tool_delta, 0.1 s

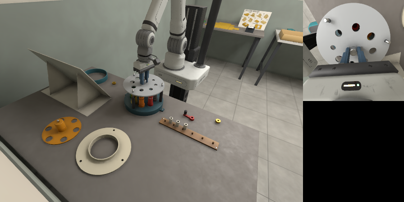R -22 426 693, -1 100 0, -68 -1 -73, 23. Base. Camera 578, 3 63 77, 100 -5 0

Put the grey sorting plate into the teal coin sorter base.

R500499514500500500477 B500500500
